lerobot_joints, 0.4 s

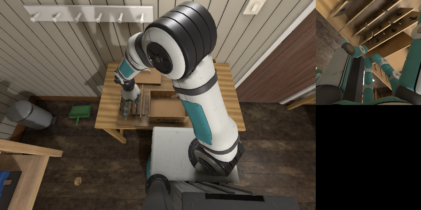R joints -48 31 116 0 33 136, 372 352 197, 0 0 -100, 3 -100 0, 14, tips 0 -16 146, 113 -36 129, 9 12 146, -9 12 147, -113 -36 129. Torso joints 795. Base. Camera 2 192 939, 42 1 -91, 4 -100 0
{"j1.pos": -48.2, "j2.pos": 30.6, "j3.pos": 116.0, "j4.pos": 0.3, "j5.pos": 33.2, "j6.pos": 136.5, "grip.pos": 9, "thumb_x.pos": 0.0, "thumb_y.pos": -15.5, "thumb_z.pos": 146.4, "index_x.pos": 112.7, "index_y.pos": -36.3, "index_z.pos": 129.1, "middle_x.pos": 9.0, "middle_y.pos": 12.2, "middle_z.pos": 146.4, "ring_x.pos": -8.5, "ring_y.pos": 11.7, "ring_z.pos": 146.5, "little_x.pos": -112.7, "little_y.pos": -36.4, "little_z.pos": 129.2, "t1.pos": 795.3, "forward.pos": 0.0, "left.pos": 0.0, "turn_left.pos": 0.0}

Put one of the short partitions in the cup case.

{"j1.pos": -48.2, "j2.pos": 29.0, "j3.pos": 116.2, "j4.pos": 0.3, "j5.pos": 34.6, "j6.pos": 136.5, "grip.pos": 9, "thumb_x.pos": 0.0, "thumb_y.pos": -15.4, "thumb_z.pos": 146.4, "index_x.pos": 112.9, "index_y.pos": -36.3, "index_z.pos": 129.0, "middle_x.pos": 9.2, "middle_y.pos": 11.6, "middle_z.pos": 146.7, "ring_x.pos": -8.7, "ring_y.pos": 12.1, "ring_z.pos": 146.7, "little_x.pos": -112.9, "little_y.pos": -36.4, "little_z.pos": 129.0, "t1.pos": 754.9, "forward.pos": 0.1, "left.pos": 0.0, "turn_left.pos": 0.0}
